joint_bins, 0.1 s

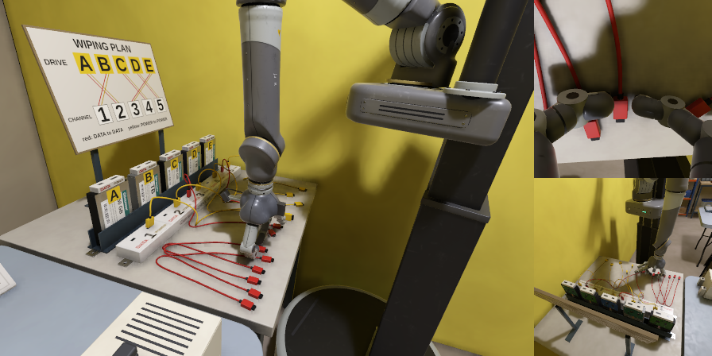R joints -54 63 0 122 47 -4 84, 282 283 8, 2 -6 -100, 27 -96 6, 16, tips 0 -21 158, 30 125 157, 0 18 160, -30 125 157. Torso joints 864. Base. Camera -54 755 454, 52 -76 -39, -80 -59 8

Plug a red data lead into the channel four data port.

128 128 128 128 128 128 128 14 128 130 128 128 128 128 128 126 128 128 128 128 128 128 128 128
